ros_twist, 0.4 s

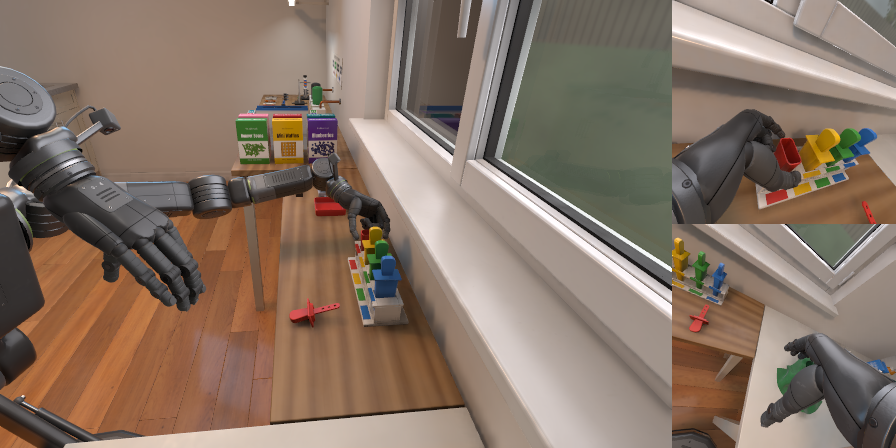R 434 47 262, 0 0 -100, 100 0 0, 96, tips 15 -12 123, 21 106 124, 4 106 125, -13 107 122, -28 104 102. L 658 506 94, 26 -81 -53, -95 -31 1, 39, tips 15 -10 125, 15 -83 125, 6 -43 74, -10 -40 66, -22 -39 59. Camera 723 -244 539, -17 86 -49, 98 21 2

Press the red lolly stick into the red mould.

right_twist: {linear: {x: 0.000, y: 0.000, z: 0.000}, angular: {x: 0.00, y: 0.00, z: 0.00}}
right_gripper: {position: 0.096}
right_thumb: {thumb_x: 0.000, thumb_y: 0.000, thumb_z: 0.000}
right_index: {index_x: 0.000, index_y: 0.000, index_z: 0.000}
right_middle: {middle_x: 0.000, middle_y: 0.000, middle_z: 0.000}
right_ring: {ring_x: 0.000, ring_y: 0.000, ring_z: 0.000}
right_little: {little_x: 0.000, little_y: 0.000, little_z: 0.000}
left_twist: {linear: {x: -0.010, y: 0.013, z: 0.040}, angular: {x: 0.02, y: 0.00, z: -0.02}}
left_gripper: {position: 0.039}
left_thumb: {thumb_x: 0.000, thumb_y: 0.000, thumb_z: 0.000}
left_index: {index_x: 0.000, index_y: 0.000, index_z: 0.000}
left_middle: {middle_x: 0.000, middle_y: 0.000, middle_z: 0.000}
left_ring: {ring_x: 0.000, ring_y: 0.000, ring_z: 0.000}
left_little: {little_x: 0.000, little_y: 0.000, little_z: 0.000}
